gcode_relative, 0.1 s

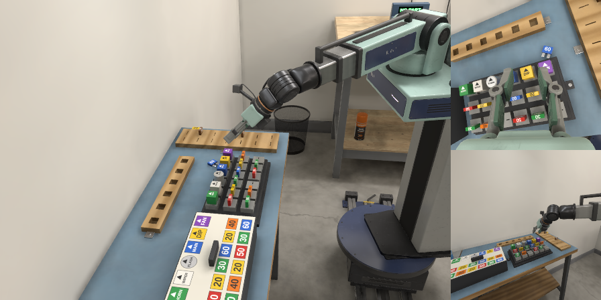R 690 228 974, 66 -14 -73, -42 -88 -21, 38. Base. Camera 709 1254 1588, 0 -84 -54, -100 3 -6

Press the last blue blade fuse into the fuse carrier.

G91 G1 X9.1 Y-9.8 Z-3.9 A2.6 B5.8 C-1.7 S37.9
